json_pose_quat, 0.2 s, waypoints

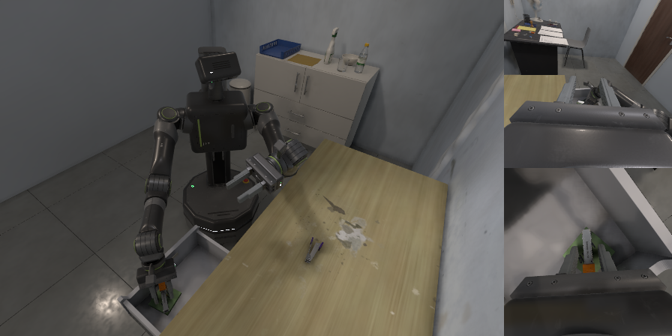R 801 -246 34, 39 8 -92, 19 -98 0, 36. L 727 2 419, 43 -88 -19, -88 -46 13, 42. Camera 1179 -63 900, -74 17 -66, 18 98 5
{"right": {"position": [0.801, -0.246, 0.034], "rotation": [0.019, -0.974, -0.093, -0.203], "gripper": 0.036}, "left": {"position": [0.727, 0.002, 0.419], "rotation": [0.369, 0.681, -0.365, 0.516], "gripper": 0.042}}

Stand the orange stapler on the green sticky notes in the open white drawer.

{"right": {"position": [0.802, -0.245, 0.044]}}
